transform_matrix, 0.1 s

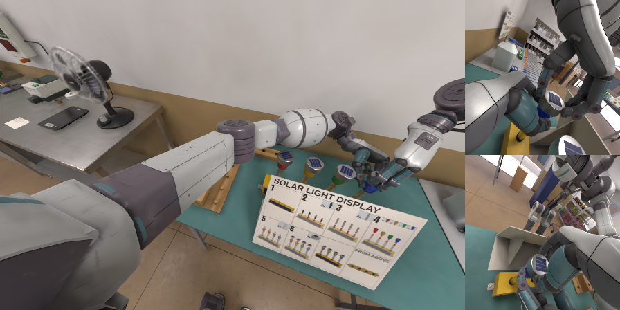R 585 -320 274, 0 12 -99, -88 47 6, 46, tips 21 25 153, 34 94 155, 9 90 154. L 589 -324 222, -89 -11 -44, -12 99 0, 21, tips 22 -29 153, 23 -85 154, 9 -56 78. Base. Camera 159 27 692, 62 23 -75, 35 -94 0
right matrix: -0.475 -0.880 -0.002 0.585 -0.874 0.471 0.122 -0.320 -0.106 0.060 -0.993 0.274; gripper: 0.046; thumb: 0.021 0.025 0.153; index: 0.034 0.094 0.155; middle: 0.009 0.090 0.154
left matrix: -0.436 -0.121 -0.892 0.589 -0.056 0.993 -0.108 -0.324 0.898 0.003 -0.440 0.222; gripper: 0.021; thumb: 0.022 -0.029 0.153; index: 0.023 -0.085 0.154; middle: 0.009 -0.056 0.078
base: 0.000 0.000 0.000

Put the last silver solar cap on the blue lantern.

right matrix: -0.639 -0.769 0.030 0.586 -0.761 0.637 0.122 -0.320 -0.113 0.055 -0.992 0.273; gripper: 0.031; thumb: 0.024 0.055 0.145; index: 0.032 0.075 0.151; middle: 0.009 0.078 0.150
left matrix: -0.436 -0.121 -0.892 0.589 -0.055 0.993 -0.108 -0.324 0.898 0.002 -0.439 0.222; gripper: 0.005; thumb: 0.024 -0.060 0.144; index: 0.027 -0.055 0.145
